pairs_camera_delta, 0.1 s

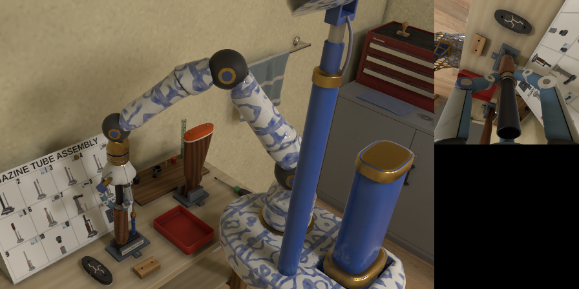R -276 166 1377, -7 84 54, -64 -45 62, 29, tips 0 -21 146, 23 10 146, -18 12 146. Base. Camera 1095, 7 -84 -54

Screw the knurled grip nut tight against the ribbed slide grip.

position x=+1 y=-1 z=+0 rotation rx=+1.5 ry=-18.4 rz=-12.0 grip=+4 thumb thumb_x=+0 thumb_y=-2 thumb_z=+0 index index_x=+1 index_y=+3 index_z=+0 middle middle_x=-2 middle_y=+1 middle_z=+0 | base forward=+0 left=+0 turn_left=+0.0
